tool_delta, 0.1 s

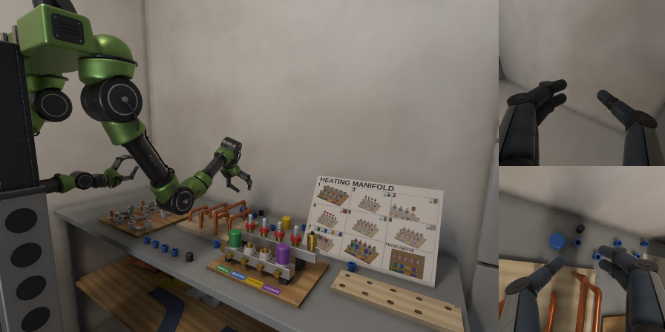R -30 314 1227, 49 81 32, 86 -38 -35, 48, tips 0 -33 145, 12 32 147, -12 32 147. L -562 197 1236, 50 -47 73, 26 89 38, 44, tips 0 31 145, 12 -30 147, -12 -30 147. Base. Camera 481, 0 17 99, 100 0 0

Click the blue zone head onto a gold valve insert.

R522472542513466538501t500500500i500500500m500500500 L500500500500500500501t500500500i500500500m500500500 B500500500
